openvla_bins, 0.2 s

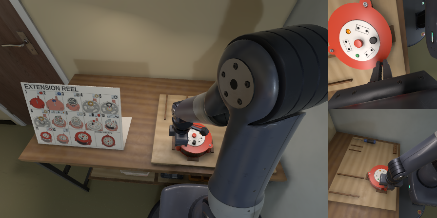R 66 144 689, 0 62 79, -3 79 -62, 7. Base. Camera 1511, 0 -62 -78

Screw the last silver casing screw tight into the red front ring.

128 128 128 127 185 199 0 128 128 128
